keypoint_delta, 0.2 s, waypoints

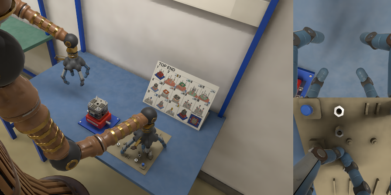R 81 1089 713, 0 100 0, -22 0 98, 0, tips 0 -8 179, 121 0 175, 0 9 179, -120 0 175. L -373 993 1160, 0 100 0, -63 0 78, 101, tips 0 60 179, 61 0 179, 0 -60 179, -60 0 179. Base. Camera 1108, 6 69 72, 100 -9 0

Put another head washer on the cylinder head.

R500495500t500509495i497500501m500487492r503500501 L500500500503500497497500504t500500500i501500500m500500500r500500500 B500500500
